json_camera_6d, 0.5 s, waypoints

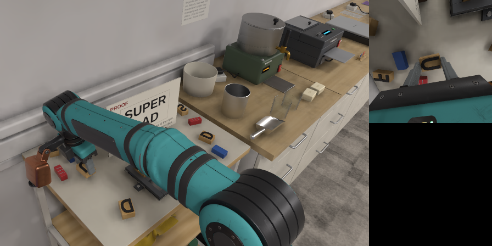R -299 126 957, 0 70 71, 76 46 -46, 50. Camera 759, 11 -78 -61
{"arm": {"position": [-0.299, 0.126, 0.957], "rotation": [0.654, -0.542, 0.528, 0.756, 0.464, -0.461], "gripper": 0.050}}

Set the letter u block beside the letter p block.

{"arm": {"position": [-0.219, 0.073, 0.877], "rotation": [0.982, -0.160, 0.099, 0.178, 0.622, -0.763], "gripper": 0.040}}
